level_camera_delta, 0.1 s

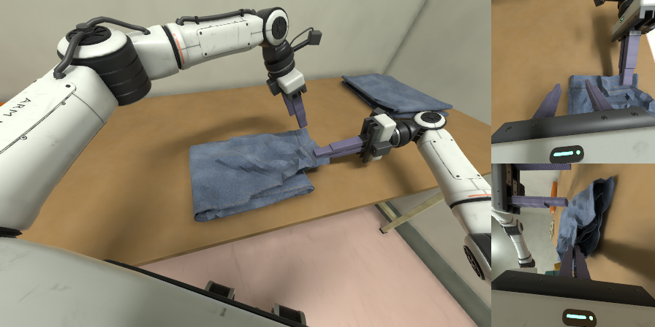R 206 326 329, -95 31 -7, 31 95 2, 5. L 167 292 465, 46 88 12, 25 0 -97, 62. Base. Head 15 48. Camera 1183, 0 74 67, 100 0 0

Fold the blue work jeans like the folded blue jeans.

R500500500500500500495 L499520498 B500500500 E499500
